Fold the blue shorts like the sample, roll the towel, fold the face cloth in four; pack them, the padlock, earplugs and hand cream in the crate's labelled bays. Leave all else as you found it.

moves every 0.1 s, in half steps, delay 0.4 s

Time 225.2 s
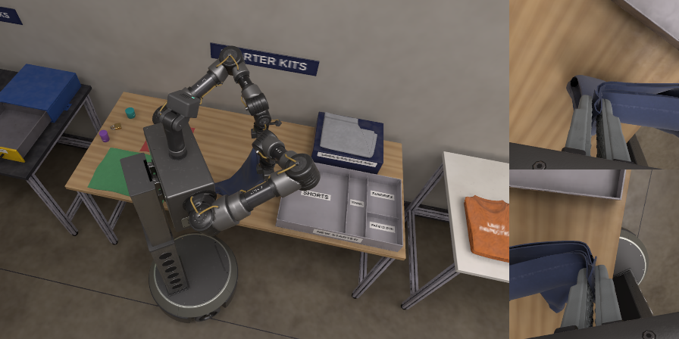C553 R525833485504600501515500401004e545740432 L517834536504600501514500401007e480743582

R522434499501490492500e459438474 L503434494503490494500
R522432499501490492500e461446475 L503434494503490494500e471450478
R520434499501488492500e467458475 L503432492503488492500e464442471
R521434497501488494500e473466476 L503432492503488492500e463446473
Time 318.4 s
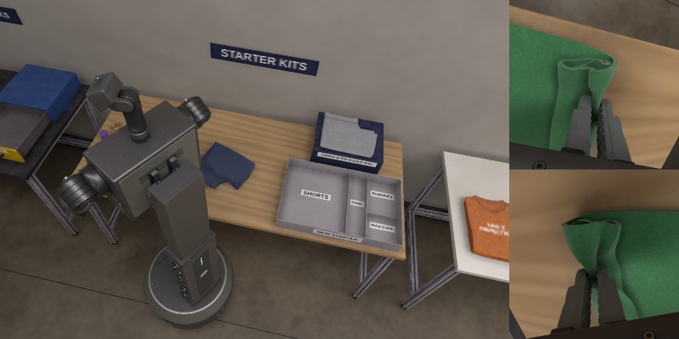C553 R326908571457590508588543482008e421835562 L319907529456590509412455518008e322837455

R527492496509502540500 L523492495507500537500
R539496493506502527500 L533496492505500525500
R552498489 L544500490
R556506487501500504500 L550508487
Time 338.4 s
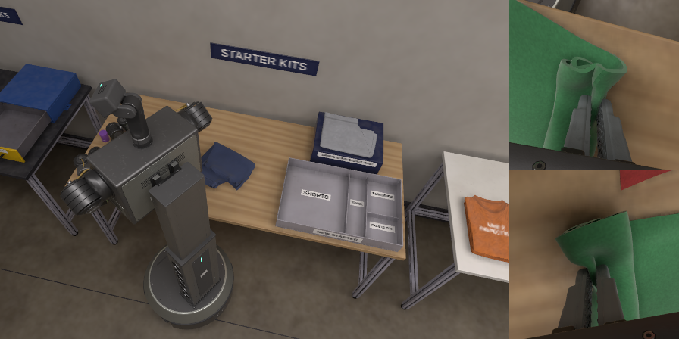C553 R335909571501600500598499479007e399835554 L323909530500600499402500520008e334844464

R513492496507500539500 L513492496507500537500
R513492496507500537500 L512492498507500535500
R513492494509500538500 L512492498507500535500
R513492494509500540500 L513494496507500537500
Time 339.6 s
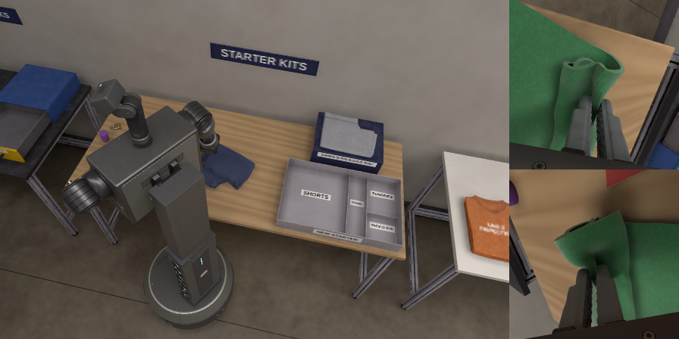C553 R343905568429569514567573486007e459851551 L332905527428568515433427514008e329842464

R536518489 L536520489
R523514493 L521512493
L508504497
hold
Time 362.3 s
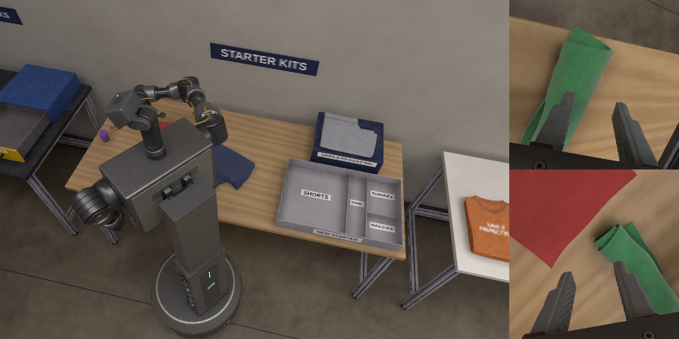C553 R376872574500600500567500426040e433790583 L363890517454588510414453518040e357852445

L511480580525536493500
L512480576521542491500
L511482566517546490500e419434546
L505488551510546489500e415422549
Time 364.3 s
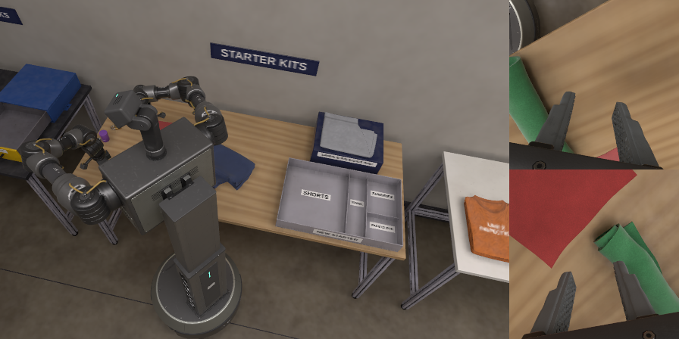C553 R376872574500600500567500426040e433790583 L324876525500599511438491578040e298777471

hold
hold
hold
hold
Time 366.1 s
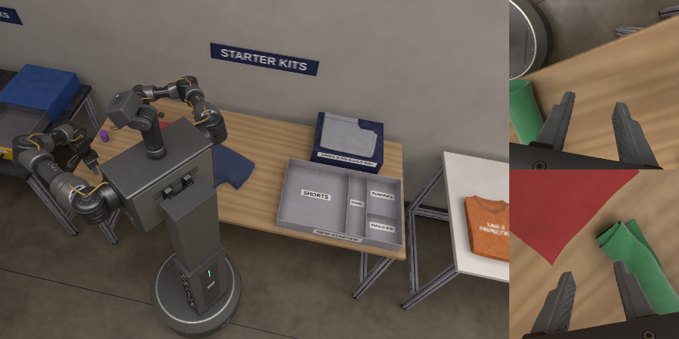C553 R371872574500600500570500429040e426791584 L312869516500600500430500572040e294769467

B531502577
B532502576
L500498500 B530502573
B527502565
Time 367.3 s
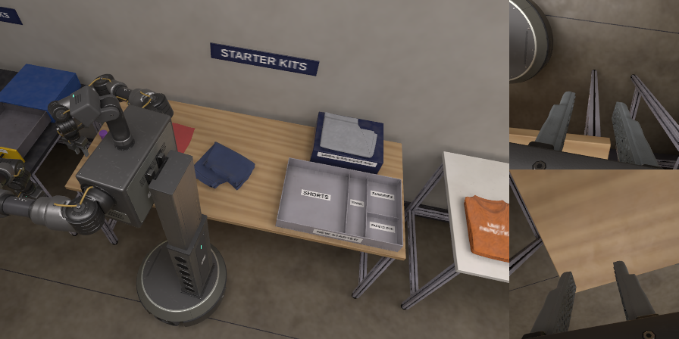C553 R291873546500600500595500470040e337791582 L266870468500600500405500531040e274769416

B555500500
B557500500
B553500501
B545500500
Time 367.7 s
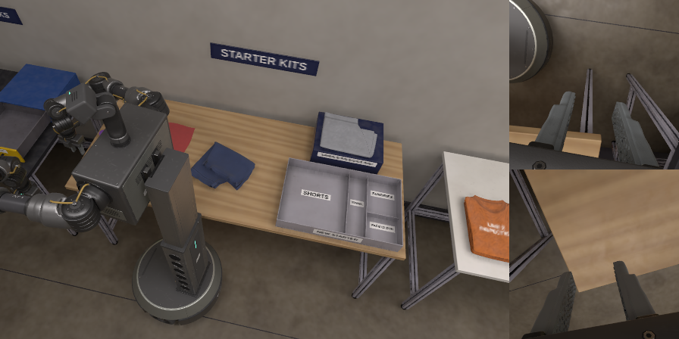C553 R281872551500600500595500469040e326791586 L256869473499600500405499531040e263769421

B533500500
B518500500
B506500499
B501500493
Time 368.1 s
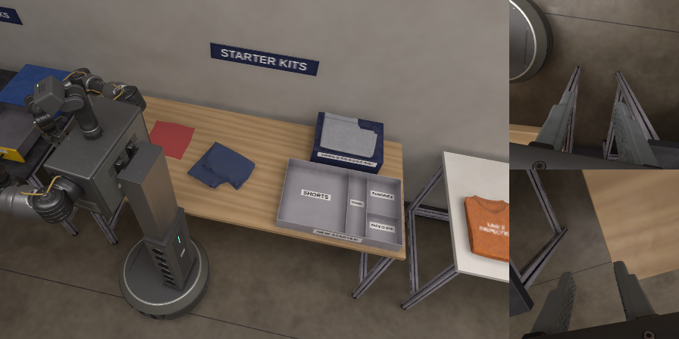C553 R259873558501600500595499469040e305791592 L234870480500600500405500531040e242769427

R508494499500500502500 B501500485
B502500477
L497502506 B503500470
R497504504 B504500463
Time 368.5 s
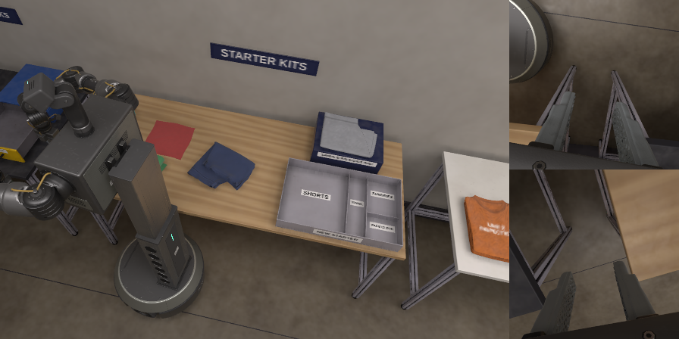C553 R255873560501600500595499469040e301791594 L230870481500600500405500532040e237769430

B504500455
B504500449
L504496501 B505500443
B506500438
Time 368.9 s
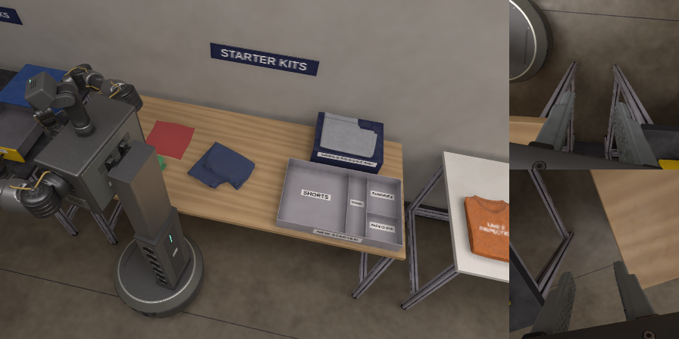C553 R261872567500600500593500462040e308791598 L230870491500600500407500538040e235769437

R500502502 B507500432
R500502502 B507500427
R502500502 B507500423
B507500419
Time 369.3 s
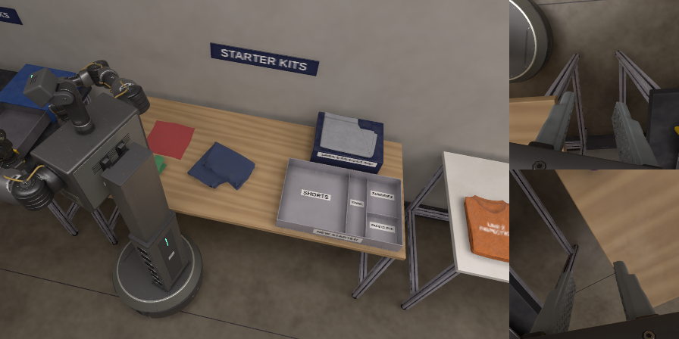C553 R278872585500600500585500447040e330791608 L234870516500600500415500553040e229769464

L504498501 B508500415
B509500413
B509500411
B508500411
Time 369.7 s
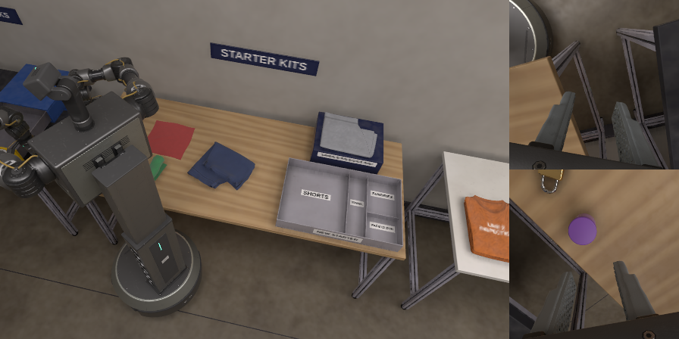C553 R298873601500600500573500432040e351791613 L242870541500600500427500568040e228769486

B508499409
B509499409
B509500411
B509500412
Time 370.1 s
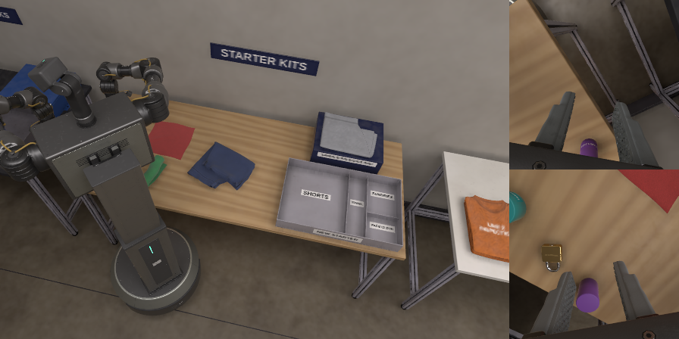C553 R330872616500600500555500416040e383791615 L261870571500600500445500584040e233769521

B508500414
B508500417
B507500422
B507500425
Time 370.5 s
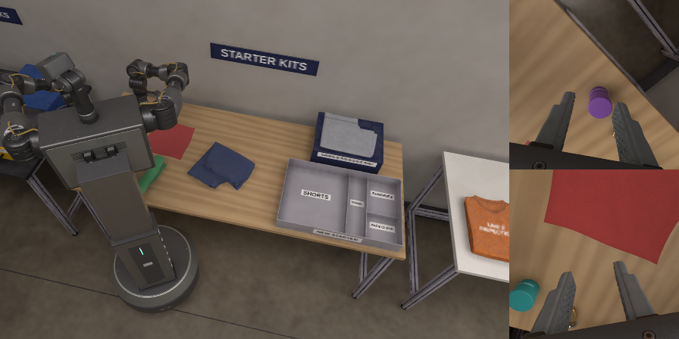C553 R369872622500600500529500404040e424791605 L290870599500600500471500596040e252769562

B507500430
L498500498 B507500435
R498500500 B506500441
B505500448
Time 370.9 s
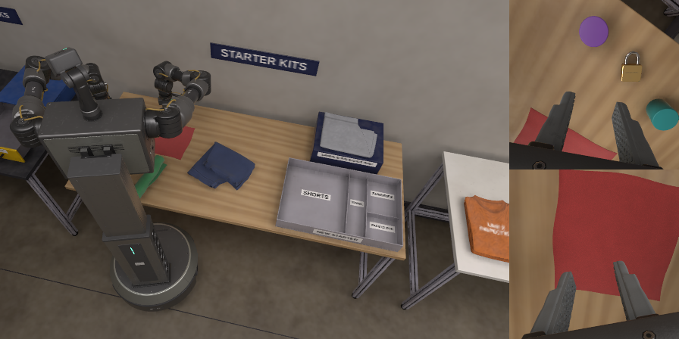C553 R401872619500600500507500400040e450791590 L318870614500600500493500600040e273769587

B505500455
L498498498 B504500462
B503500469
R498500502 B502500476
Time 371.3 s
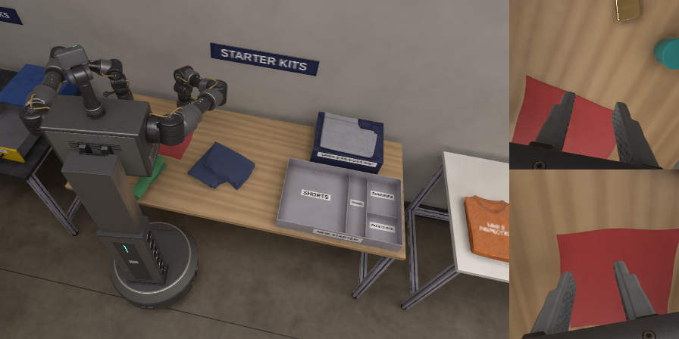C553 R424873612500600500490500401040e468791575 L342870621500600500511500599040e293769603

L496500499 B502500485
R496498501 B501500492
hold
hold
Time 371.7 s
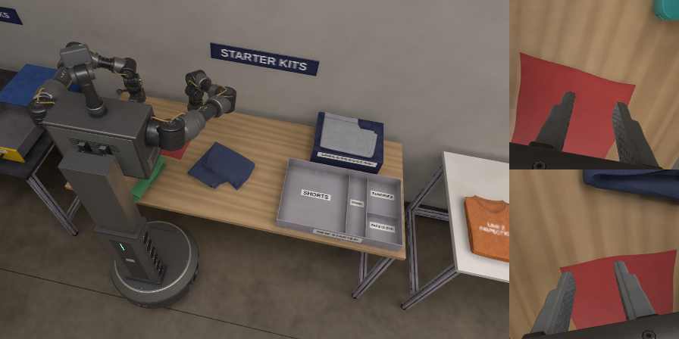C553 R436873607500600500480500402040e476791566 L355870623500600500520500598040e304769610

hold
hold
hold
R500504500 L500504500
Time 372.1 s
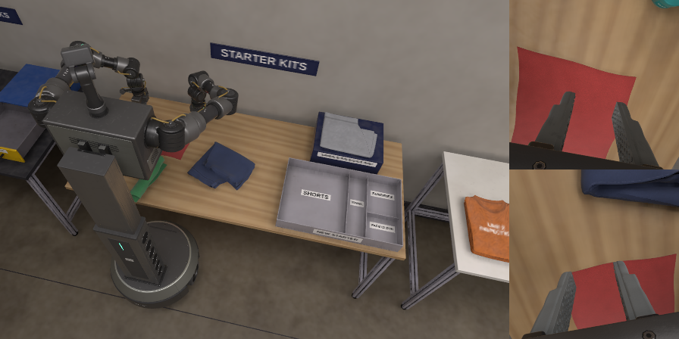C553 R437872606500600500479500402040e477791564 L357870624500600500521500598040e306769611

R500518500e500518500 L500518500e500518500
R498536500e500536500 L500536500e500536500
R500550500e500550500 L500550500e500550500
R500556502e500552500 L500554500e500552500
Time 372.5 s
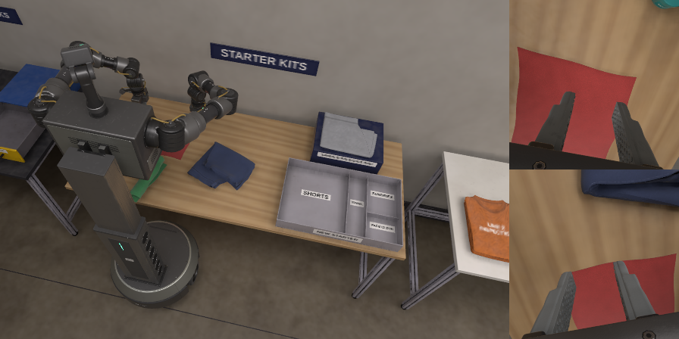C553 R437872606500600500479500402040e477791565 L357870624500600500521500598040e306769611

R500558500e498554498 L500558500e502554500
R500548498e500546498 L500550500e502548500
R502538498e502538498 L500540500e500542500
R502534498e502536500 L500534498e500538500
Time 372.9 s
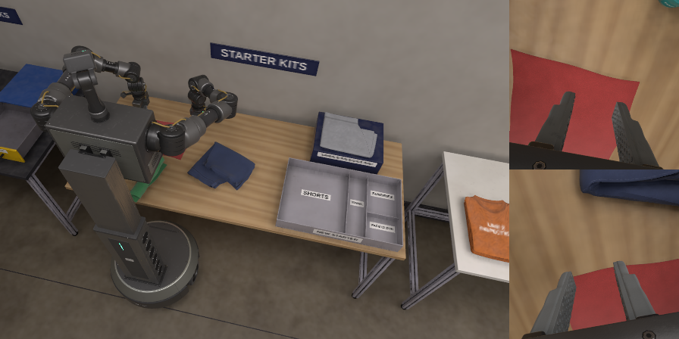C553 R437880607500600500479500402040e476797565 L356878624500600500521500598040e306775611

R500526498e504532501 L500524498e498530502
L500510500
hold
hold
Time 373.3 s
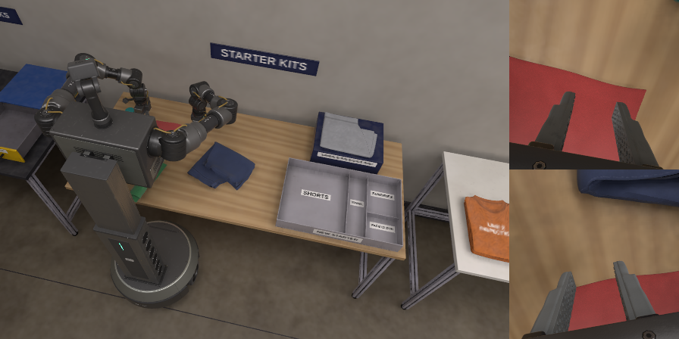C553 R437890606500600500479500402040e476806565 L356888624500600500521500598040e306785611

hold
hold
R470512530498500500492e460486529 L515516520498500500493
R442524559e418472556 L531530540
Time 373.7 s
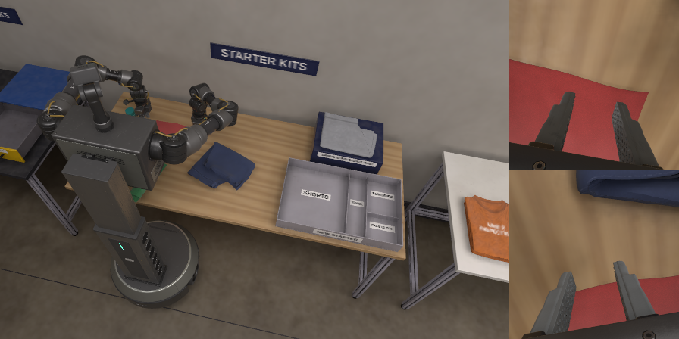C553 R437892606500600500479500402040e477810565 L357890624500600500521500598040e306789611

R425530577498500500500e388470566 L539540554498500502500
R427530575498500500500e384486551 L535540553498500502500
R428528573498500502500 L538538551498500502500
R432532568498500502500 L538538547498498500500
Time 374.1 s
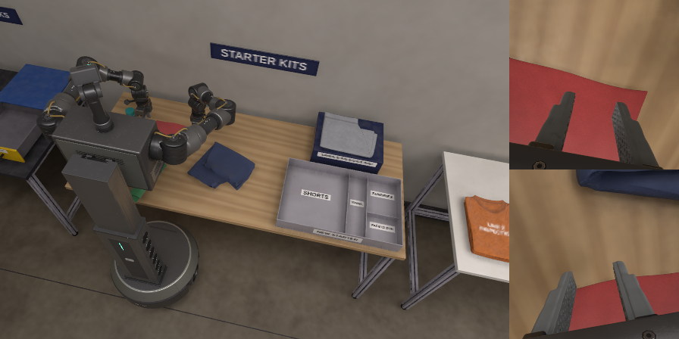C553 R431895611500600499479499402032e469808570 L360893627500600499521501598037e310791610

R459542553498500500500e356522519 L529546542
R487554539e379532502 L514556534500500500500
R503548523e418534493 L503552521
R503540508 L503538506
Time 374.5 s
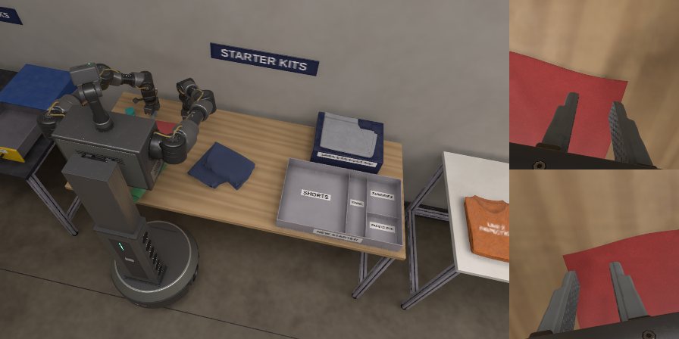C553 R418900625499600497479497402032e450806578 L366900637499600497521503598033e322797607

R504522501502500500500 L502518500
R500510500 L500508498
hold
hold
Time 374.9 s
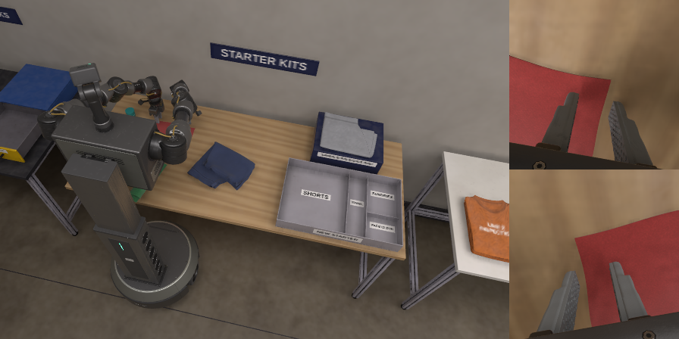C553 R415910632499600496479496402032e422814579 L369910643499600496521504598033e339811598

hold
hold
hold
R500502498 L500502500
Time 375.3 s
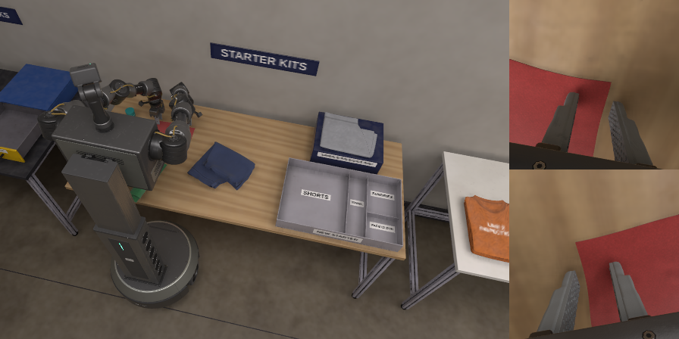C553 R415911632499600497479496402032e421815578 L369911643499600496521504598033e339812598

R500504500 L500506500
R500506500
R498506500 L500506500
R500506498 L500506500
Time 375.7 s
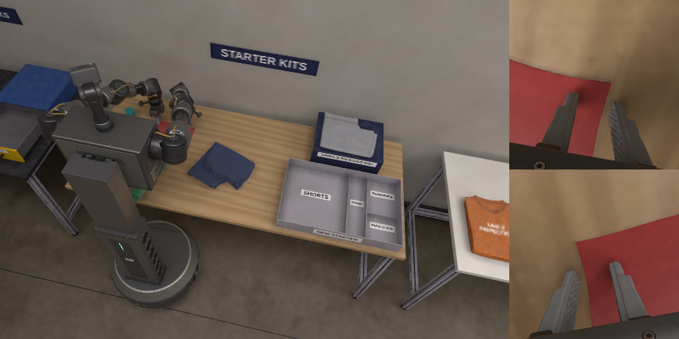C553 R415911632499600497479496402032e422815578 L369911643499600496521504598033e339812598

R500506500 L500506498
R500506500 L502506500
R500508500 L502506500
R500508498 L500506500
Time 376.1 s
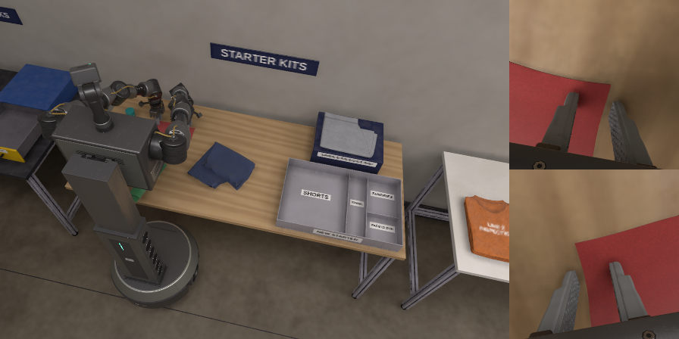C553 R415913632499600497479496402032e420816578 L369913643499600496521504598033e340814597

hold
L500508500
hold
hold
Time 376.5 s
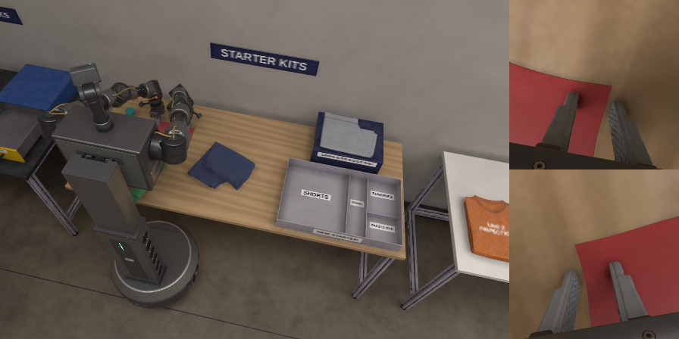C553 R415913632499600497479497402032e419817577 L369913643499600497521504598033e341815596

R498508498498500500496 L498508498500500500495
R499508496498500500491e514494502 L499506496500500500491
R499508492e524492505 L499506494
R499508492500500500494e524496503 L499508496500500500493
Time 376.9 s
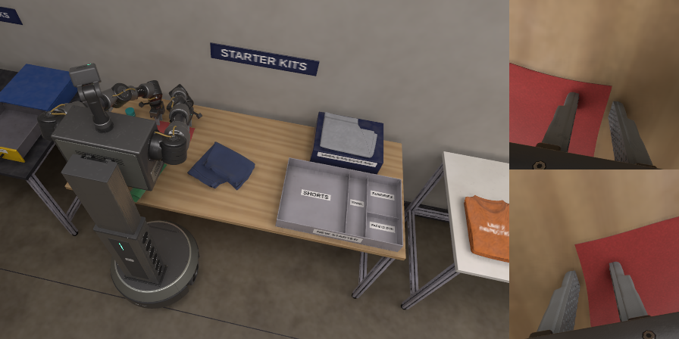C553 R415913632499600497479497402032e419817577 L369913643499600497521504598033e342815595

R499508492 L499508494
R499508494500500500493 L497508494500500500494
R499508492 L497508494
R499508492500500500495 L497508494500500500495
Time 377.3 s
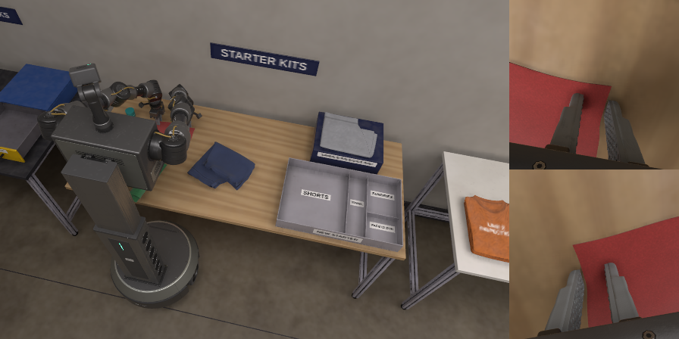C553 R415913631499600497479497402019e422816578 L369913642499600497521503598018e340814597

R501508492 L497508492
R501510492498500500495 L497508492498500500495
R501510492498500500495 L495508491498500500495
R499510492
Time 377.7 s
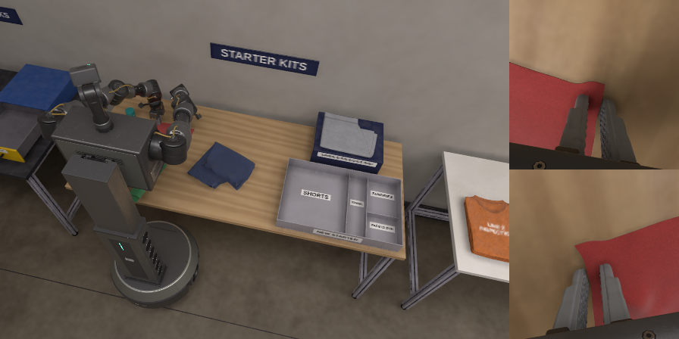C553 R415913630499600497479497402010e425815578 L369913641500600497521503598010e337813598

hold
hold
L496510497500500502490
hold
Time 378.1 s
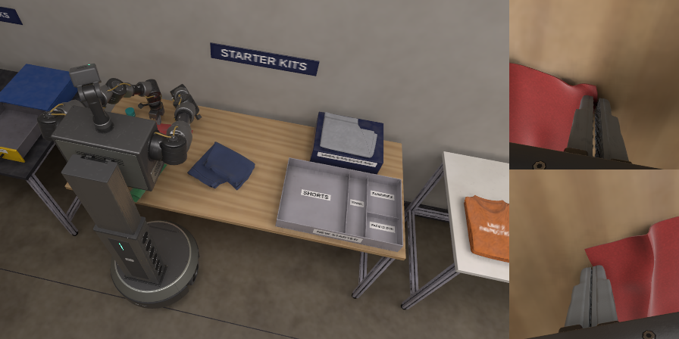C553 R414913629499600497479497402000e428814579 L369913640500600497521503598005e335812600

hold
hold
R501496490506500497500 L491500495508500499500
R500476486515498496500e602486493 L489482490516500498500
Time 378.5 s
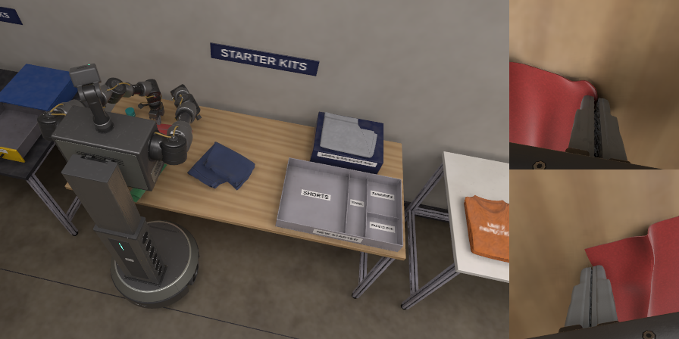C553 R414913629499600497479497402000e428814579 L369913639500600497521503598003e335812600

R502458488523498495500e610480491 L491466493523498495500
R499452490523498495500 L497458490523500495500
R499468490514500498500 L497470492515500496500
hold
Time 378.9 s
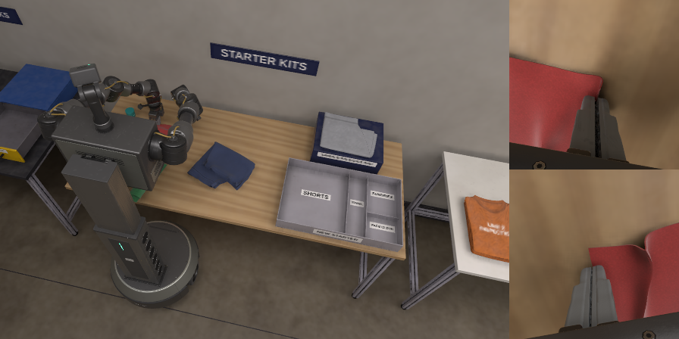C553 R415913627501600500479500402000e432814579 L368912638500600501521499598002e333811601

hold
R499504504500500500500 L500502502
hold
hold
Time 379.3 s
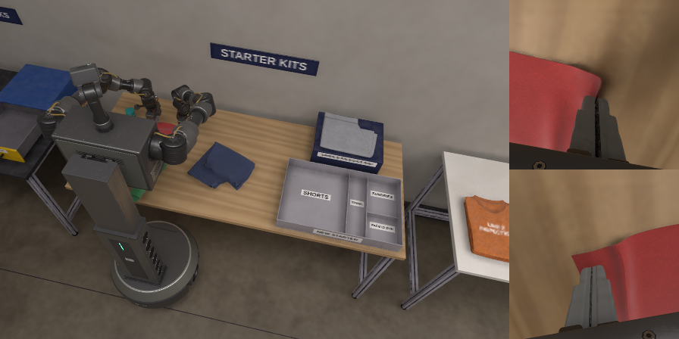C553 R414905625503599513480513403000e449810577 L367906637503599513520487597002e319803607

hold
hold
hold
R493504505494500501527
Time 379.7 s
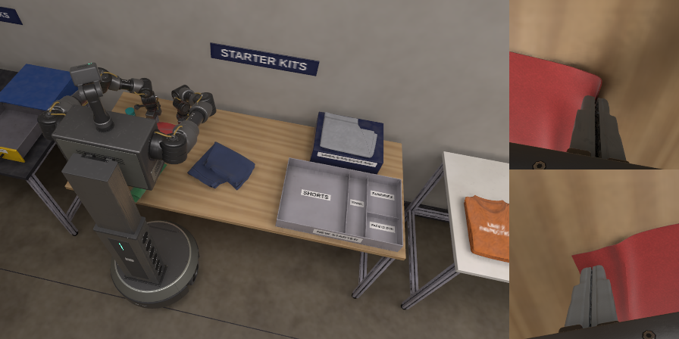C553 R414906626503599513480513403000e449810577 L367906637503599513520487597002e319803607

R487506508490500503500
R482508512488500502500
R485510510488500502500
R489520507488500502500
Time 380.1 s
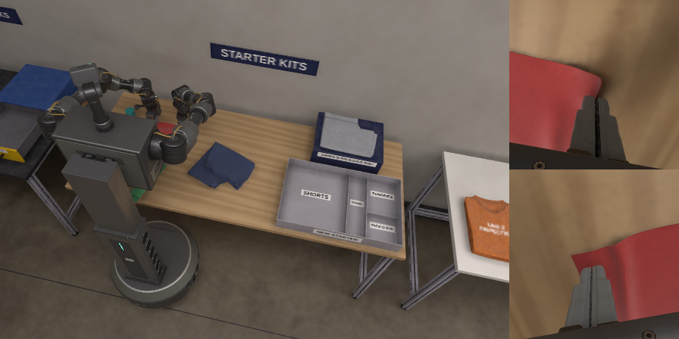C553 R414906626503599513480513403000e449810577 L367906637503599513520487597002e319803607

R496528503490500503500
R498522502
R500508500
hold
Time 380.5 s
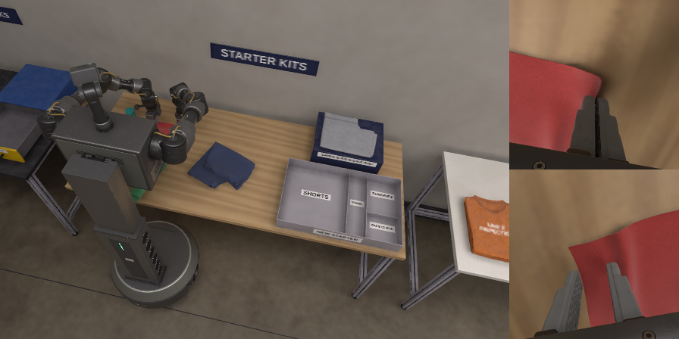C553 R411908628501600504480504402027e440811579 L367906637503599513520487597002e319803607

hold
hold
R500502500
R500504500
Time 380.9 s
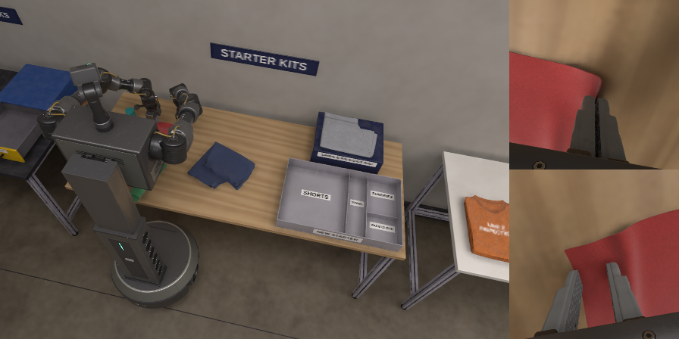C553 R411911628500600500480500402027e432814579 L367906637503599513520487597002e319803607

R500506500
R500506500
R500506498
R500506498
R500506500
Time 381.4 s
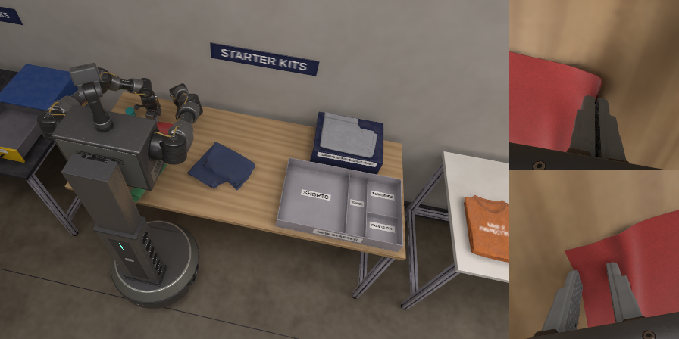C553 R411911628500600500480500402027e432814579 L367906637503599513520487597002e319803607

R500506500
R500506500
R500506500
hold
